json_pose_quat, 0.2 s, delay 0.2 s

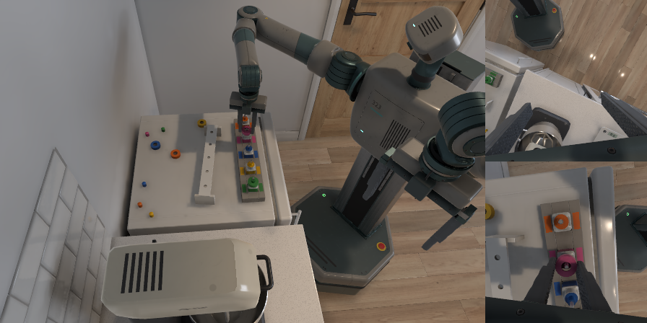R 366 -404 944, 0 0 -100, -65 76 0, 38. L 538 234 1351, 0 0 -100, 0 100 0, 128. Base. Camera 993 278 1940, -41 -45 -79, -77 64 3
{"right": {"position": [0.366, -0.404, 0.944], "rotation": [0.000, 0.346, -0.938, -0.002], "gripper": 0.038}, "left": {"position": [0.538, 0.234, 1.351], "rotation": [0.001, 0.000, -1.000, -0.001], "gripper": 0.128}, "base": [0.000, 0.000, 0.000]}

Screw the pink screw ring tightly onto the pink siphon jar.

{"right": {"position": [0.366, -0.404, 0.935], "gripper": 0.028}, "left": {"rotation": [0.000, 0.000, -1.000, 0.000]}}
